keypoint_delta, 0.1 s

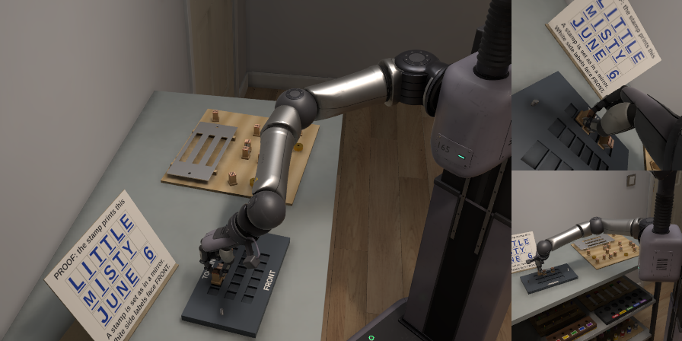R -78 882 830, 0 100 1, -96 -1 29, 3, tips 14 28 104, 14 51 105, 5 38 53, -8 36 47. Base. Camera 935, 0 61 80, 100 0 0

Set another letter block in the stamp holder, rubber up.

R501507500495500501504500499t501514495i502487495m500500501r500500500
